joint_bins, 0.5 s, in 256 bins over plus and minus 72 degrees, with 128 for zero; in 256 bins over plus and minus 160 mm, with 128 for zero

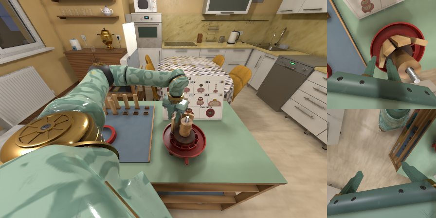R joints 132 59 -94 115 -112 133 -170, 390 -271 378, 0 0 -100, 0 100 0, 110. L joints 97 69 -93 115 -125 105 31, 430 337 163, 0 0 -100, 31 -95 0, 30. Torso joints 308. Base. Head 50 40. Camera 133 65 563, 49 59 -64, 76 -64 0

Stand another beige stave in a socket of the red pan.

128 128 128 128 128 128 128 255 138 144 127 119 129 137 77 70 128 128 128 128 128 128
